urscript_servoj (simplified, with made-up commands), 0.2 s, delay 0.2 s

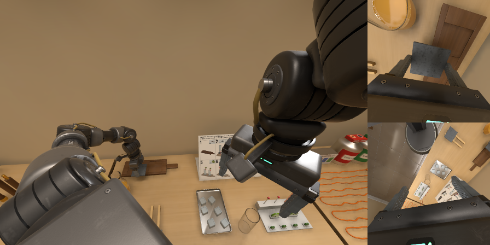R joints 128 -6 -78 110 -81 37 -147, 312 54 587, 0 0 -100, 0 100 0, 110. L joints 15 71 -45 76 -58 -11 39, 326 626 88, 0 -1 -100, 70 72 0, 84. Torso joints 926. Base. Head 41 37. Camera 115 59 856, 60 53 -60, 66 -75 0
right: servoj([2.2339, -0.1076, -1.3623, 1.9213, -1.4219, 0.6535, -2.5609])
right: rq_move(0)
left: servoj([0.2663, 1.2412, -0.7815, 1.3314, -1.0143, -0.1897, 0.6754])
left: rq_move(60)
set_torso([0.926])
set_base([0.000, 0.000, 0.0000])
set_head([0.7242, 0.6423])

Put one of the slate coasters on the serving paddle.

right: servoj([2.2334, -0.1063, -1.3617, 1.9235, -1.4219, 0.6538, -2.5598])
left: servoj([0.4009, 1.1410, -0.8393, 0.9012, -1.0165, -0.0760, 0.3674])
left: rq_move(83)
set_base([0.000, 0.000, -0.0002])
